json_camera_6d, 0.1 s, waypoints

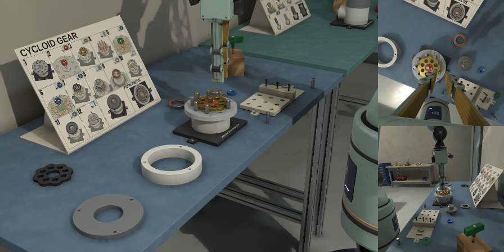R 87 -153 1449, 2 90 44, 31 -42 85, 30. Base. Camera 653, -2 -90 -44
{"arm": {"position": [0.087, -0.153, 1.449], "rotation": [-0.950, -0.122, 0.287, 0.312, -0.421, 0.852], "gripper": 0.030}, "base": [0.000, 0.000, 0.000]}

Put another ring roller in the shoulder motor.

{"arm": {"position": [0.091, -0.156, 1.454], "rotation": [-0.950, -0.122, 0.288, 0.312, -0.418, 0.853], "gripper": 0.030}, "base": [0.001, 0.002, 0.004]}
